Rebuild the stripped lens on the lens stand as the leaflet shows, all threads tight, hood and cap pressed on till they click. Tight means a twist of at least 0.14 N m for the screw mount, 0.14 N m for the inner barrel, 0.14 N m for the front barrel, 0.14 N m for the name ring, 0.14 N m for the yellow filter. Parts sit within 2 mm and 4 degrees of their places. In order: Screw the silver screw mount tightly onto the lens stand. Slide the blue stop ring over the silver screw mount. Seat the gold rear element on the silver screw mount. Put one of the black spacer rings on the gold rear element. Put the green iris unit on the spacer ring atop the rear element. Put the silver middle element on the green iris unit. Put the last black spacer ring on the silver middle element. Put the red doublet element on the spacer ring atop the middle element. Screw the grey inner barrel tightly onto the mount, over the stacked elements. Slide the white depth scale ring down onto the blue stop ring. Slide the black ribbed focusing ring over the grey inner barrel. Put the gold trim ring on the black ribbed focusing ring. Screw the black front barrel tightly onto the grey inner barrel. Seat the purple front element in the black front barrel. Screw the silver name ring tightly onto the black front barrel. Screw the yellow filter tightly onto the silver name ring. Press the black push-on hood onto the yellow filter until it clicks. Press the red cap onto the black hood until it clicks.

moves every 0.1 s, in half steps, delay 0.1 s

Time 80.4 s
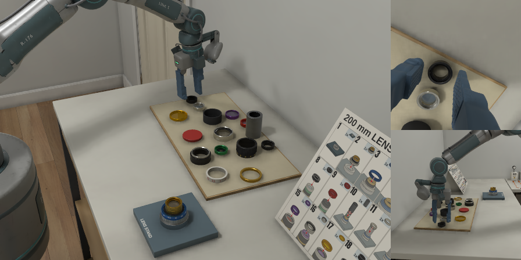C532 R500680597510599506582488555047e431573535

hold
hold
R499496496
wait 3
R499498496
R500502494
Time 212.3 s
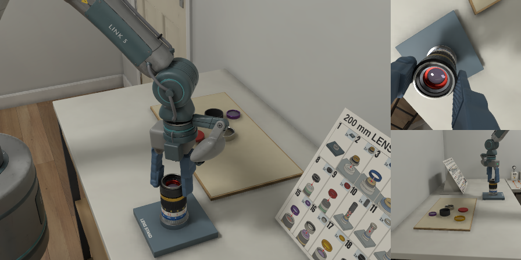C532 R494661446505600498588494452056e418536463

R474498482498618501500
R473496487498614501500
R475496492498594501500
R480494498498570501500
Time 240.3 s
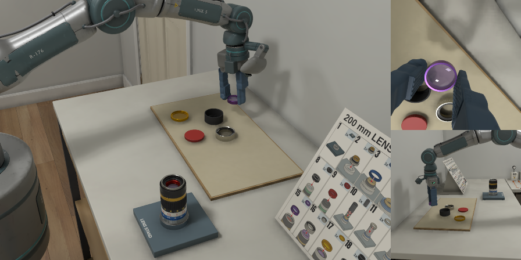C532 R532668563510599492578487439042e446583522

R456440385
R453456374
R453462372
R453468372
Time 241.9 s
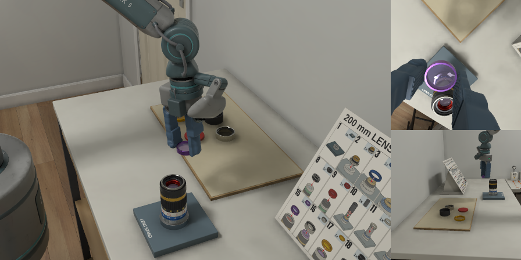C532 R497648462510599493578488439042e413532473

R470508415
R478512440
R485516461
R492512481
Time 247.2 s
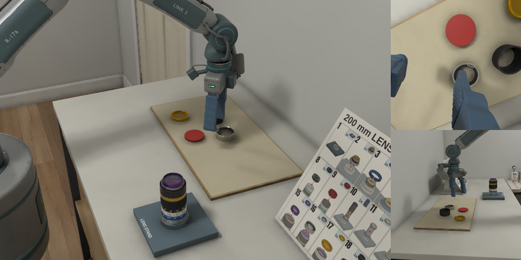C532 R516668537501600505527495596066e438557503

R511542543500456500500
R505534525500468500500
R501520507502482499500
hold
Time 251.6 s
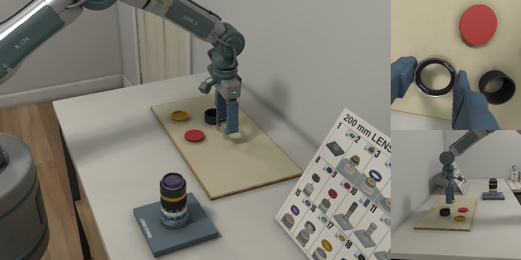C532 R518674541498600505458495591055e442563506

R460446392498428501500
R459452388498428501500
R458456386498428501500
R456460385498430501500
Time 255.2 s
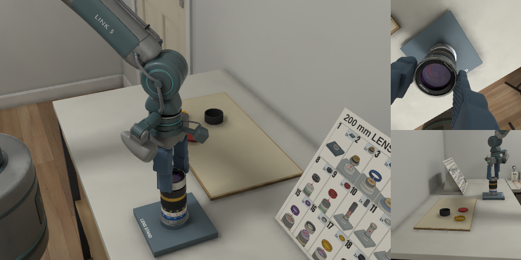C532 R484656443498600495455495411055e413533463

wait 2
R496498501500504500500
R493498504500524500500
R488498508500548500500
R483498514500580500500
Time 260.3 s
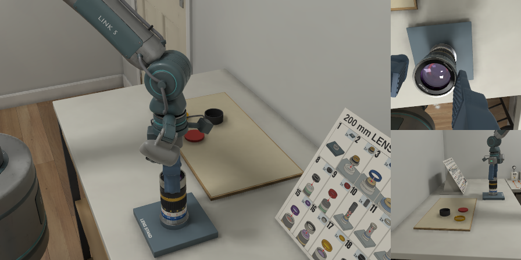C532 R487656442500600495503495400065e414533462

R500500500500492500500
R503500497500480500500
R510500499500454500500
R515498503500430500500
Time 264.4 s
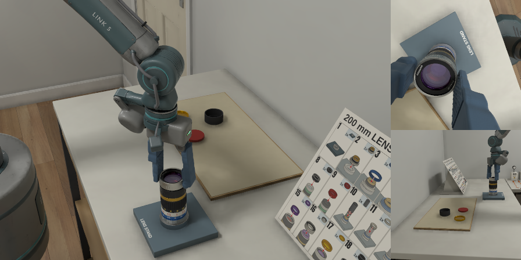C532 R481656452495600502409495541055e411531465

R518498521500622500500
R523498517500626500500
R526498512500626500500
R527498503502626499500
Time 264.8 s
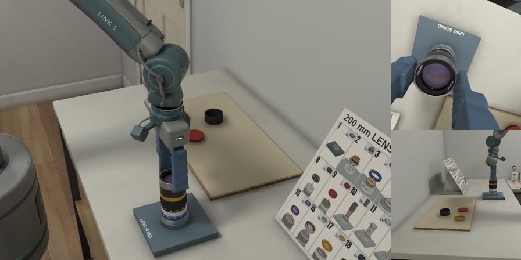C532 R485656456498600504466495594055e413532466

R527498498500626497500
R525498492499626498500
R521498485499628498500
R517498480499628498500
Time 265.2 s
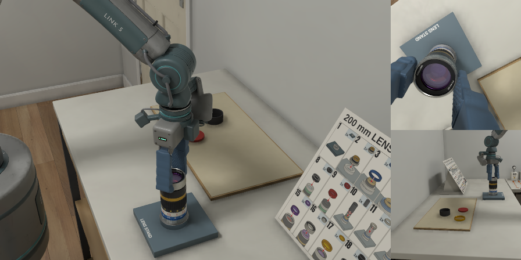C532 R491656455502600504550495587055e415533465

R512498477499628498500
R506498474498626501500
R499498472498626501500
R492498472498626501500
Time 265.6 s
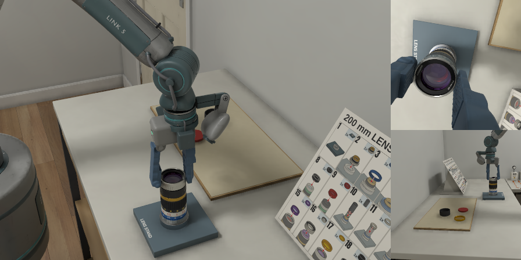C532 R494656450505600501598495517055e416534464

R485498473498628501500
R479498476498628501500
R474498482498626501500
R471498488500622503500
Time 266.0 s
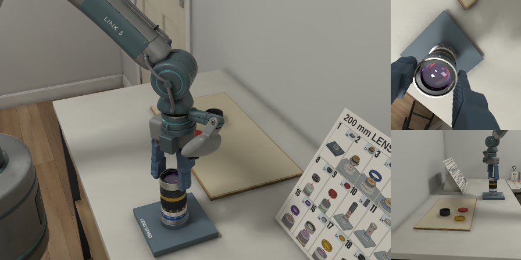C532 R492656444505600497576495435055e415534463

R474498494500602503500
R477498498500576503500
R486498502500542503500
hold
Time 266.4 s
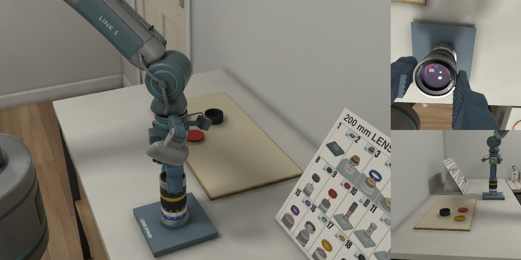C532 R488656442502600495516495401055e414533463

hold
R497498503
R497498503500500500500
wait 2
R497498503500500500510
R497498503500500500509
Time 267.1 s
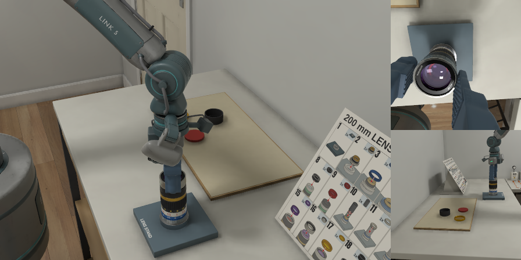C532 R488656442500600495508495400055e414533463

hold
hold
hold
hold
R498498501500496500500
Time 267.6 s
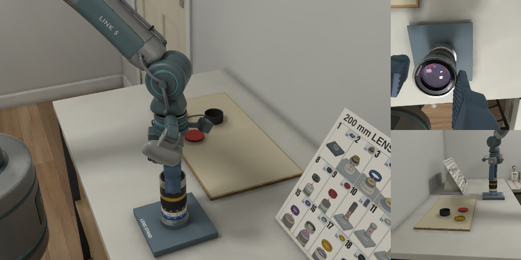C532 R488656442500600495508495400064e414533463

R500498500500488500500
R506498500500468500500
R513498502502444499500
R519498507502420499500
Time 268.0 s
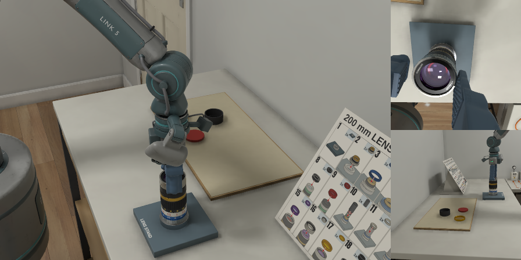C532 R489656442501600495522495403064e414534462

R522496513502400499500
R521496519500388500500
R518496524500382500500
R512498529502382499500
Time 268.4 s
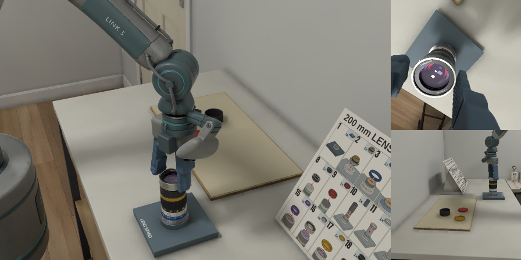C532 R493656444504600497580495440064e416534463

R506498532502382499500
R500498531502384499500
R493498532502384499500
R486498530502382499500
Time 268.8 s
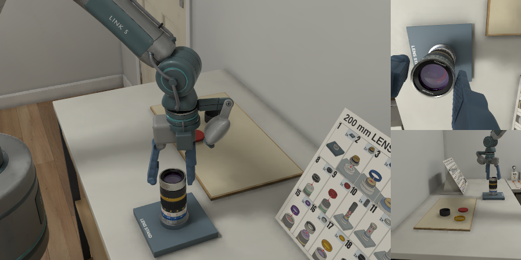C532 R495656450505600501598495517064e417535464

R482496528502382499500
R478496524502382499500
R472496519502382499500
R468496515502382499500
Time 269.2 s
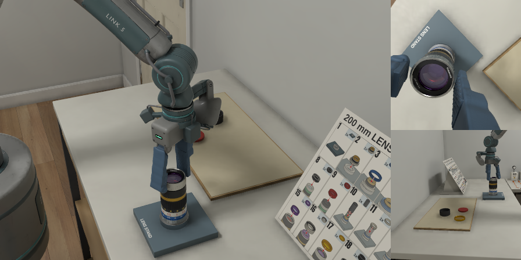C532 R491656456503600504554495584064e415534465

R468496509500384500500
R467498502500384500500
R468498493500382500500
R468496488501382502500
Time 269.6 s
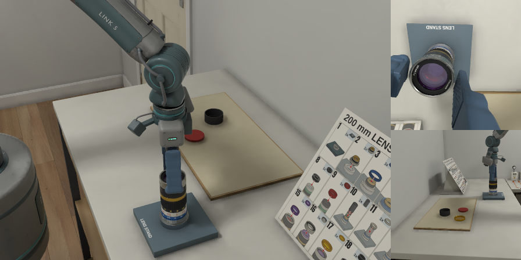C532 R485656457499600505476495597064e413532466

R470498484501382502500
R477498483500392500500
R483498480500404500500
R490496485500428500496
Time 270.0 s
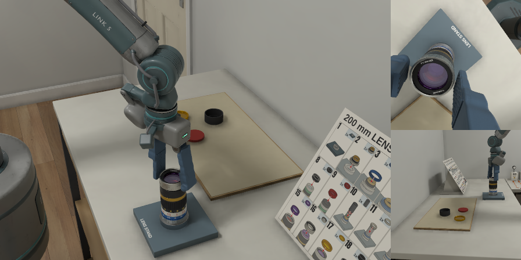C532 R480656453496600503414495552064e411531465

R495498488500454500500
R500498494500478500478
hold
hold
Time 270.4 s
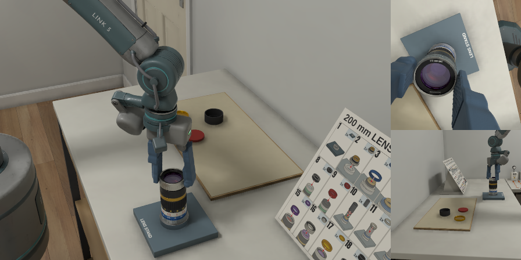C532 R480656451495600502403495524055e411531465

hold
hold
hold
R498498507498524501500
R500498513498552501500
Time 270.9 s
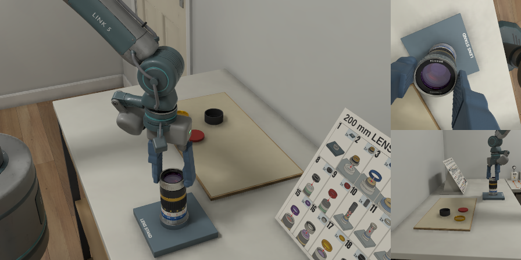C532 R480656451495600502403495525055e411531465

R507498520500586500500
R512498524500610500500
R518498521500624500500
R523498517500626500500
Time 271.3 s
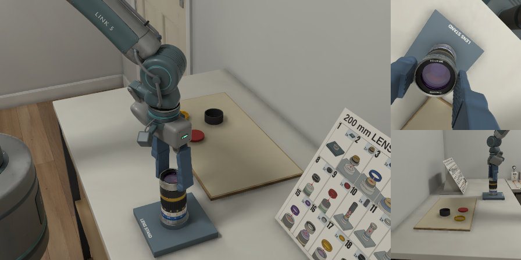C532 R483656455497600504436495577055e412532465

R525498510500626500500
R527498503500628500500
R527498498500628500500
R525498492500628500500
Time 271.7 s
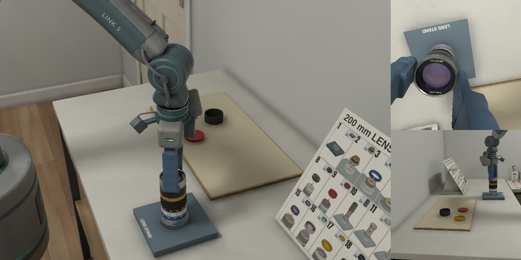C532 R489656456500600505518495598055e414533466

R521498485499628498500
R517498480499628498500
R512498477497628500500
R506498474498628501500
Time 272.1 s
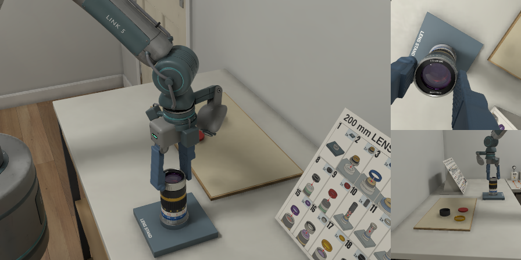C532 R493656452504600503587495549055e416534465

R498498473498628501500
R492498472498628501500
R486498475498628501500
R480498477498628501500
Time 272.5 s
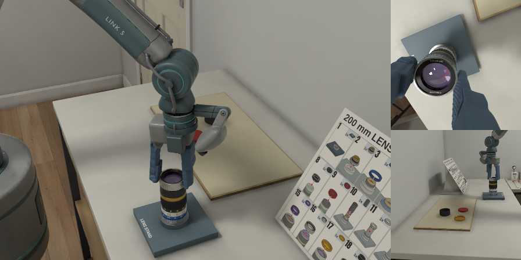C532 R494656446505600499593494465055e416534463

R474498482498628501500
R473498487500624503500
R475498492500602503500
R480498498500576503500
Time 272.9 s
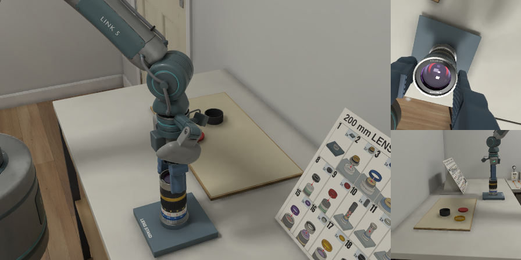C532 R489656442502600495534495406055e415534463

R487498500501542502500
R494498502500518500500
R497498503
hold
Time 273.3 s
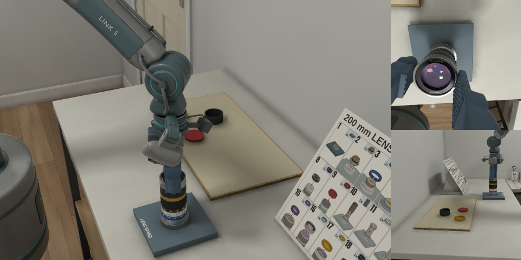C532 R488656442501600494509494401055e414533463

hold
R497498503500500500510
R497498503500500500509
hold
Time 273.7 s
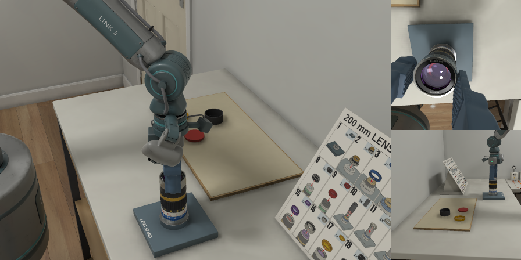C532 R488656442501600495509495401063e414533463

hold
R498498501500496500500
R502498499500488500500
R507498499500470500500
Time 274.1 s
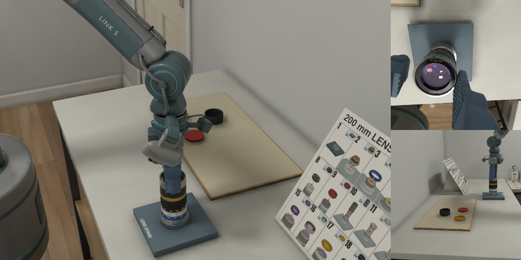C532 R488656442501600495511494401064e414533463

R513498502500446500500
R518496508502422499500
R520496514502402499500
R521498519502390499500
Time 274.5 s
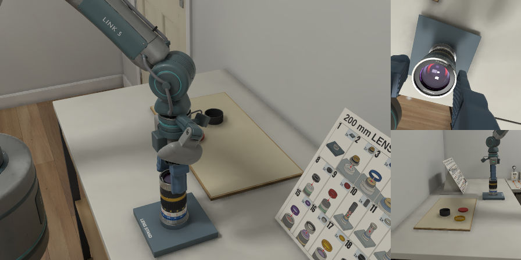C532 R491656443503600496551495414064e415534462

R517498523500384500500
R512498526500384500500
R506496532502384499500
R500498531502384499500
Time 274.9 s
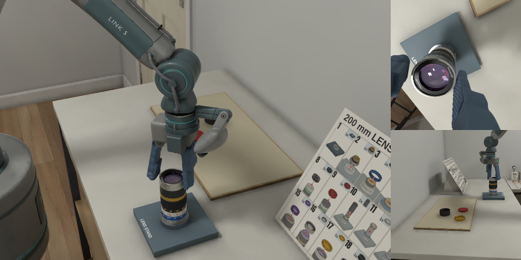C532 R494656447504600498597495476064e417535463

R495498531502384499500
R488498529502386499500
R482496528502386499500
R477496525502384499500
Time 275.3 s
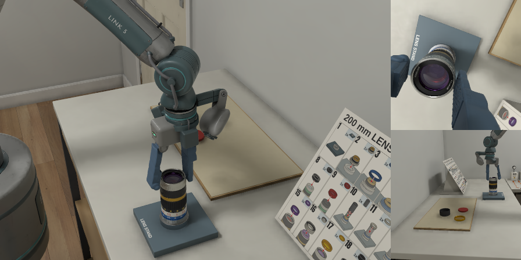C532 R493656453504600503584495553064e416534465

R473496521502384499500
R471498515500384500500
R470496508500384500500
R467498502501384502500
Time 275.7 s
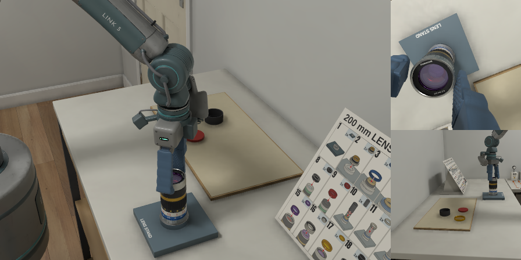C532 R488656457501600505519495598064e414533466

R468496496501386502500
R468498490500386500500
R471496485500384500500
R475498480500384500500
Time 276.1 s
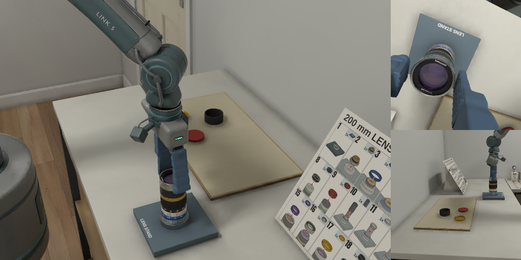C532 R483656455497600504443495582064e412532466

R480498477500384500500
R485498476500392500500
R490498477500406500500
R496498483500430500496
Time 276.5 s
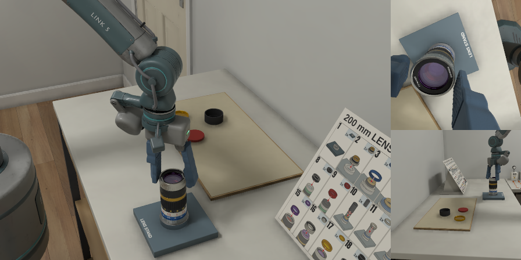C532 R479656451495600501402495519064e411531465

R502498490500456500500
R502496496500478500478
hold
hold
